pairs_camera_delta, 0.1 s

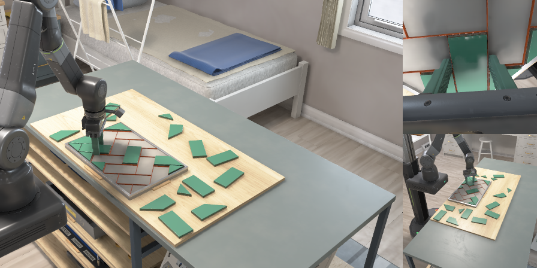R -358 44 1692, -3 85 52, -4 52 -85, 54. Base. Camera 970, 3 -85 -52

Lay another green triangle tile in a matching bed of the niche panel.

position x=+0 y=-12 z=-6 rotation rx=+0.0 ry=+0.1 rz=+0.0 grip=-9 | base forward=+0 left=+0 turn_left=+0.0
